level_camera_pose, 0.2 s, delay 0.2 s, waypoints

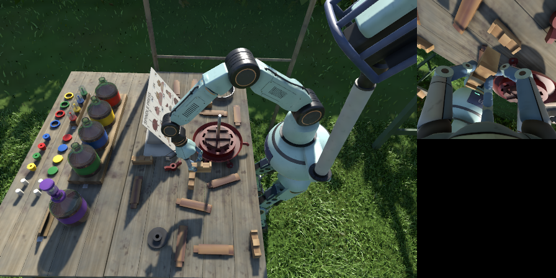R -36 1000 624, 36 92 -13, -2 15 99, 25, tips 0 -27 147, 12 12 143, -13 12 143. Base. Camera 1165, 2 79 61, 100 -3 0
R491750406536592487498515599025t500500500i500500500m500500500 B500500500

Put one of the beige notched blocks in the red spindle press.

R491750406536592486498515599010t500511496i500494499m502494498 B500431500
